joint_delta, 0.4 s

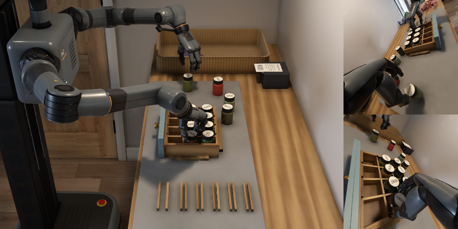R joints 73 81 -82 115 90 -36 3, 582 -189 90, 0 1 -100, 68 73 1, 38, tips 16 18 124, 26 73 125, 6 72 125, -13 42 56. L joints 27 69 -18 116 84 -68 -9, 558 244 134, 0 0 -100, -66 75 -1, 52, tips 17 -13 123, 27 -81 125, 6 -81 125, -13 -40 67. Torso joints 587. Camera 599 -1515 1034, -5 84 -55, 100 5 -2

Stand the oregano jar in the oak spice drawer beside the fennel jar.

R517545536510573459451512t501494500i501507500m500508500r500498508 L486490485493481518490501t500500500i500500499m500500499r500500500
